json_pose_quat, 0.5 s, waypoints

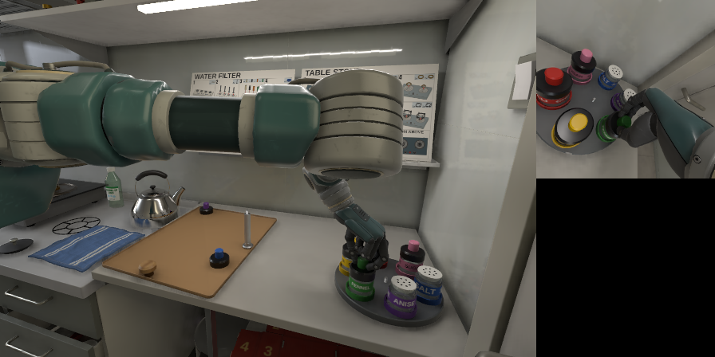R 396 -550 962, 0 0 -100, -27 -96 0, 15, tips 14 31 123, 24 59 124, 6 63 124, -10 43 56, -22 41 51. Base. Camera -174 -502 1303, 92 29 -27, 31 -95 0
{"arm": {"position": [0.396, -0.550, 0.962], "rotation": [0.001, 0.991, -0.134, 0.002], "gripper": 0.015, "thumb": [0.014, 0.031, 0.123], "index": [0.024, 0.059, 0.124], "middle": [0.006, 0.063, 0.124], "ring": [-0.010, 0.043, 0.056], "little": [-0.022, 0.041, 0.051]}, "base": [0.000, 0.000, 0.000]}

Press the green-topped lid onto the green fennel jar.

{"arm": {"position": [0.396, -0.551, 0.969], "rotation": [-0.001, 0.991, -0.133, -0.004], "gripper": 0.019, "thumb": [0.014, 0.030, 0.124], "index": [0.024, 0.062, 0.125], "middle": [0.006, 0.065, 0.124], "ring": [-0.010, 0.042, 0.056], "little": [-0.021, 0.041, 0.052]}}
